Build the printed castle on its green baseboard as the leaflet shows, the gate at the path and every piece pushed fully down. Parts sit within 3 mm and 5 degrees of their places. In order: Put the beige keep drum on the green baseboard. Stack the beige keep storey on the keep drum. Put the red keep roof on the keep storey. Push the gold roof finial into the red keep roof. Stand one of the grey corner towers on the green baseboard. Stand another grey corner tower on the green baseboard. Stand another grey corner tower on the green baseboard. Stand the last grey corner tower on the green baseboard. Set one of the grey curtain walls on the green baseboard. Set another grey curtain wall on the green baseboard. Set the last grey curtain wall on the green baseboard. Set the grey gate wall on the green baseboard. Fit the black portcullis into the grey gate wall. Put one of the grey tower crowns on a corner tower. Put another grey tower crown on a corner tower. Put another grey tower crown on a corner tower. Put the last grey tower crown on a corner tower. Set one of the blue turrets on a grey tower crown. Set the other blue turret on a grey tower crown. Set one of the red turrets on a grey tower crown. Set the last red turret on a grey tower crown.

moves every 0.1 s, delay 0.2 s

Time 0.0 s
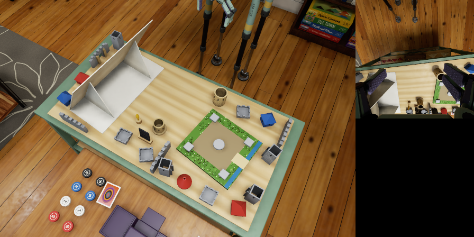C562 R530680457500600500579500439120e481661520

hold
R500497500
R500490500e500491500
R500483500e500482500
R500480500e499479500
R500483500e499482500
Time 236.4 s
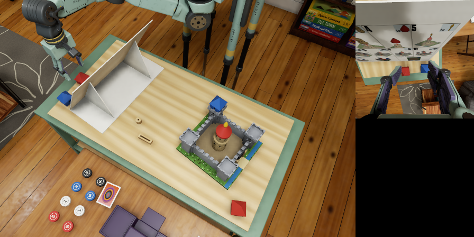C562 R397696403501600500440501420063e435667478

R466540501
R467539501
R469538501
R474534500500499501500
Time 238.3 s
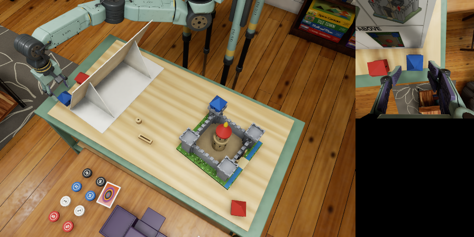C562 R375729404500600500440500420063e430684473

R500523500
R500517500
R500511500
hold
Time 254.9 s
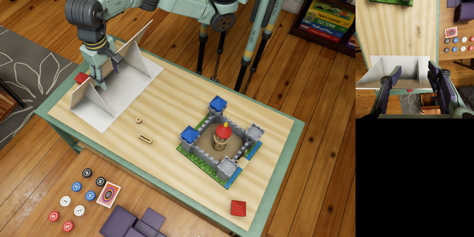C562 R435675386501600500443500418063e468655460

R463504534500498500500e494503515
R466510531500498500500
R470522528
R473533525501499501500
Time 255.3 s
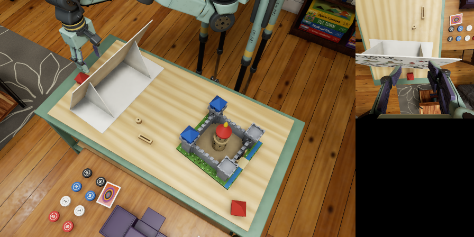C562 R418676402501600499446500416063e466656468

R474540524501498501500
R474543523500498500500
R475542522
R476541523500499500500
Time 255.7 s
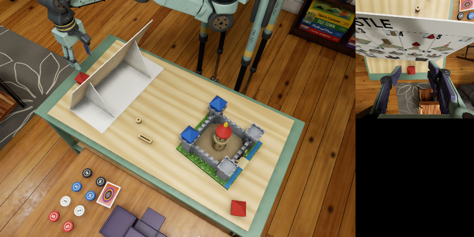C562 R406691413500600500448500414063e460664479

R476542523500498500500
R476542523
R477540520500499500500
R480536518500499501500
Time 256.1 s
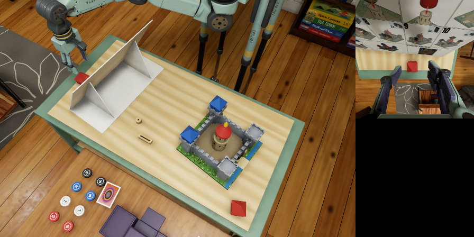C562 R395710423500600500450500413063e456673486

R488527512500499501500
R495516505
R498508502
R499505500
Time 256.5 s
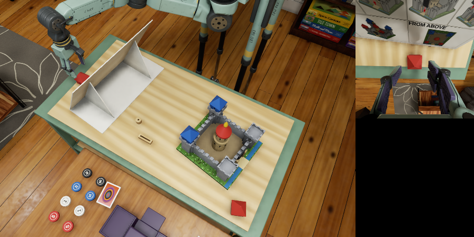C562 R389724430500600500452500413063e454679490

R500502500
hold
hold
R500500500
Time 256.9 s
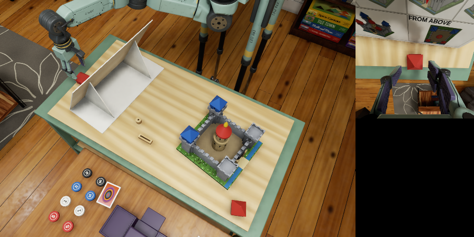C562 R388725430500600500451500413063e454680490

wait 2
R500504500
R500508499500499499500
R500515499
R500521499
R500524500
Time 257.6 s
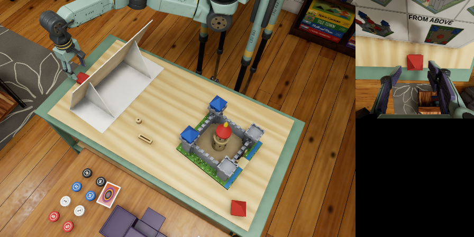C562 R388728430501600500452500412063e454681490

R500523500
R500517501
R500511501
hold
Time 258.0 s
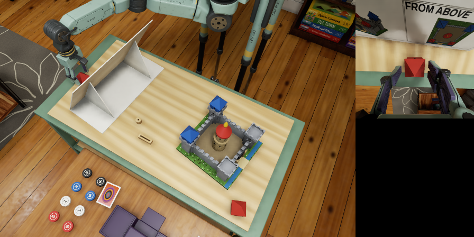C562 R388738430501600500452500412063e453686492

R500501500
R500500500500500500475
hold
hold
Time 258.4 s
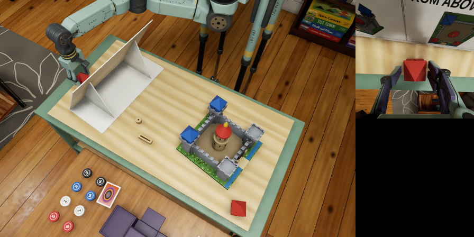C562 R388740430501600500452500412063e453687492

hold
hold
hold
hold
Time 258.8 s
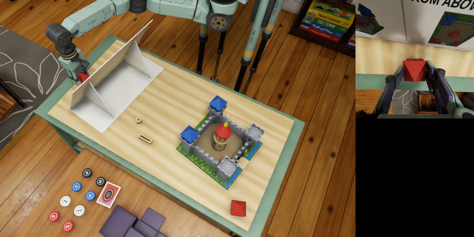C562 R388740430501600500452500412049e453687492

hold
hold
hold
R500493500
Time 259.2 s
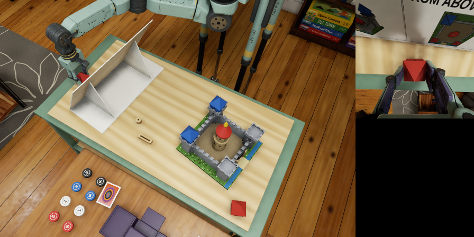C562 R388740430501600500452500412049e453687492

R500485500
R504475504
R510469510
R520470520500501500500
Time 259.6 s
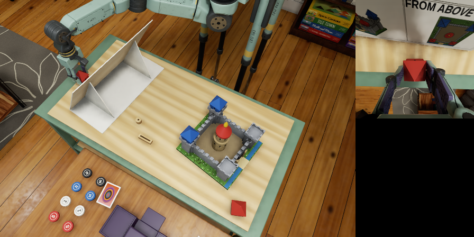C562 R389734430501600500452500412049e453684492

R529475528
R533477532500501500500
R535477532500502499500
R537477532
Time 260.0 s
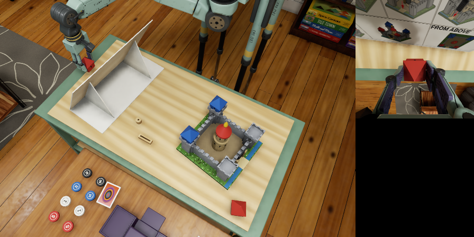C562 R400722441499600500451499413049e458676510

R537478531500501498500
R538477530
R539477529500502499500
R541477528
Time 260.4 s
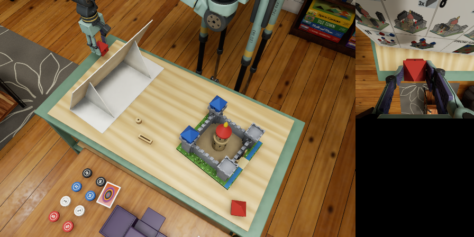C562 R417712455499600500450499414049e468671527

R540478526e528487529
R541477525500501498500e527490526
R544476523500502498500e524497525
R545477521500502499500e522501522
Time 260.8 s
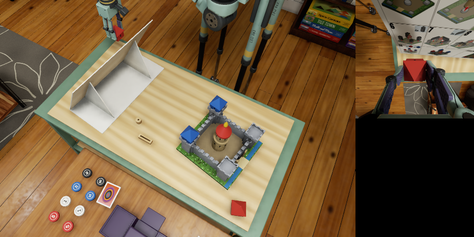C562 R435702467499600500448499415049e480666541

R545478519e520503520
R546482515501501499500e521500518
R548487511501502498500e521498516
R551492505500502498500e516502513
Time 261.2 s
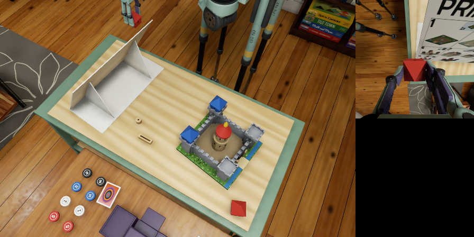C562 R455692475499600500446499416049e490666551

R551494500e512502510
R548495491500501499500e502500502
R545495482e491497492
R538495473500501498500e481493482
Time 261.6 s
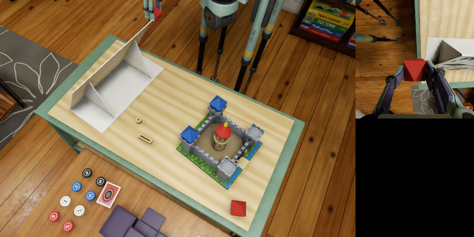C562 R477689474499600500444499417049e496666554

R531495465499502498500e470492471
R522495457e457495457
R514495452499501499500e452497446
R507495448e452501438
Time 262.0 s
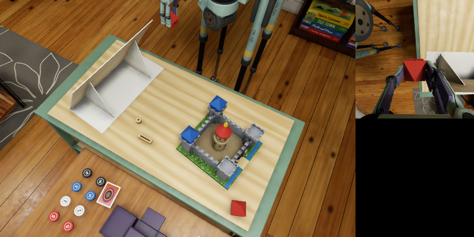C562 R490687460500600500442500418049e483663542

R500495447499502500500e464497439
R494495447e479490447
R489494446e488486451
R484494447499501501500e489491452
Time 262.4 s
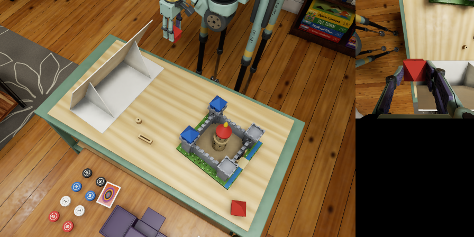C562 R491685437500600501441501420049e468660517

R481495450499502501500
R479495450
R477494451499501501500
R474494452498502501500
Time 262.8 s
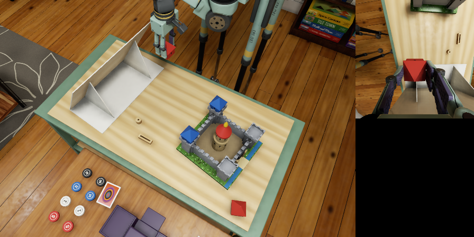C562 R483683415501600501439501421049e464656496

R472495453
R471495455499501501500
R470495455499502501500
R468495455
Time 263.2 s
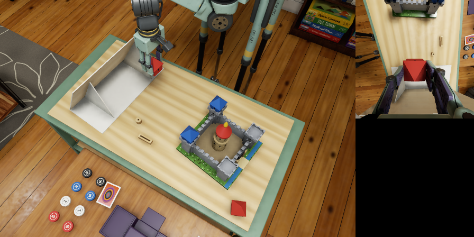C562 R472680395501600501437501422049e465655477

R467495457499501501500
R470497463
R475499469499501502500
R483503480
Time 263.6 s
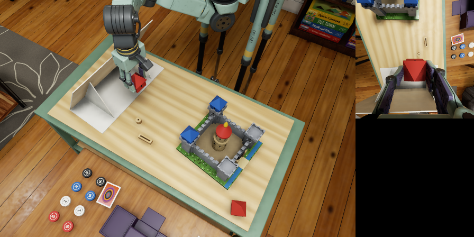C562 R459679376501600501436501423049e469655457

R491507490
R495506496
R498503499
hold
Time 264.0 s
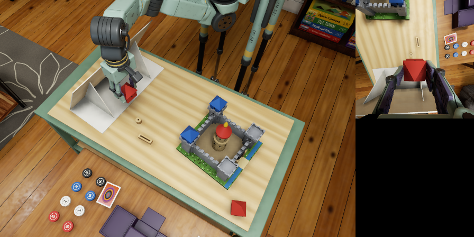C562 R454680371500600500435500424049e471657451

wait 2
B500501500
B499504500
R500500500 B499508500
B498512500
